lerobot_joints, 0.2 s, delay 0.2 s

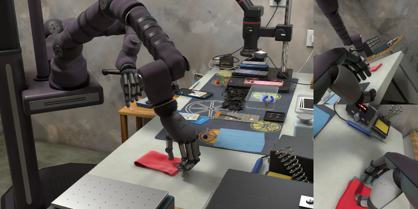R joints 54 37 -28 67 31 39 -33, 248 -836 25, -8 19 -98, 54 -82 -20, 32, tips 15 19 140, 21 66 140, 4 65 141, -12 66 136, -27 68 121. L joints -8 90 64 106 24 -12 -107, 225 -434 75, -17 -65 -74, 9 74 -67, 30, tips 15 -20 140, 21 -65 141, 4 -65 141, -13 -65 136, -27 -68 121. Torso joints 429. Camera -153 -1778 564, 32 88 -34, 94 -35 -3
{"right_j1.pos": 54.0, "right_j2.pos": 37.0, "right_j3.pos": -28.4, "right_j4.pos": 66.7, "right_j5.pos": 31.0, "right_j6.pos": 38.8, "right_j7.pos": -33.3, "right_grip.pos": 28, "right_thumb_x.pos": 15.0, "right_thumb_y.pos": 18.9, "right_thumb_z.pos": 139.6, "right_index_x.pos": 21.3, "right_index_y.pos": 65.6, "right_index_z.pos": 140.4, "right_middle_x.pos": 3.8, "right_middle_y.pos": 65.5, "right_middle_z.pos": 140.6, "right_ring_x.pos": -12.4, "right_ring_y.pos": 66.1, "right_ring_z.pos": 135.8, "right_little_x.pos": -27.4, "right_little_y.pos": 68.5, "right_little_z.pos": 120.5, "left_j1.pos": -7.6, "left_j2.pos": 89.8, "left_j3.pos": 64.4, "left_j4.pos": 105.6, "left_j5.pos": 23.6, "left_j6.pos": -12.3, "left_j7.pos": -106.9, "left_grip.pos": 26, "left_thumb_x.pos": 14.5, "left_thumb_y.pos": -19.9, "left_thumb_z.pos": 139.7, "left_index_x.pos": 21.3, "left_index_y.pos": -64.5, "left_index_z.pos": 140.6, "left_middle_x.pos": 3.7, "left_middle_y.pos": -64.6, "left_middle_z.pos": 140.7, "left_ring_x.pos": -12.6, "left_ring_y.pos": -64.9, "left_ring_z.pos": 136.1, "left_little_x.pos": -27.3, "left_little_y.pos": -67.7, "left_little_z.pos": 120.6, "t1.pos": 429.2}

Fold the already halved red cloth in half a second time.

{"right_j1.pos": 52.9, "right_j2.pos": 36.2, "right_j3.pos": -29.4, "right_j4.pos": 68.8, "right_j5.pos": 30.6, "right_j6.pos": 38.7, "right_j7.pos": -31.7, "right_grip.pos": 28, "right_thumb_x.pos": 15.2, "right_thumb_y.pos": 19.4, "right_thumb_z.pos": 139.5, "right_index_x.pos": 21.3, "right_index_y.pos": 65.1, "right_index_z.pos": 140.4, "right_middle_x.pos": 3.9, "right_middle_y.pos": 65.3, "right_middle_z.pos": 140.6, "right_ring_x.pos": -12.4, "right_ring_y.pos": 65.9, "right_ring_z.pos": 135.7, "right_little_x.pos": -27.3, "right_little_y.pos": 67.7, "right_little_z.pos": 120.5, "left_j1.pos": -7.6, "left_j2.pos": 89.8, "left_j3.pos": 64.4, "left_j4.pos": 105.6, "left_j5.pos": 23.6, "left_j6.pos": -12.3, "left_j7.pos": -106.9, "left_grip.pos": 26, "left_thumb_x.pos": 14.7, "left_thumb_y.pos": -20.5, "left_thumb_z.pos": 139.7, "left_index_x.pos": 21.3, "left_index_y.pos": -64.6, "left_index_z.pos": 140.6, "left_middle_x.pos": 3.8, "left_middle_y.pos": -64.6, "left_middle_z.pos": 140.7, "left_ring_x.pos": -12.6, "left_ring_y.pos": -65.0, "left_ring_z.pos": 136.1, "left_little_x.pos": -27.3, "left_little_y.pos": -67.9, "left_little_z.pos": 120.6, "t1.pos": 429.2}
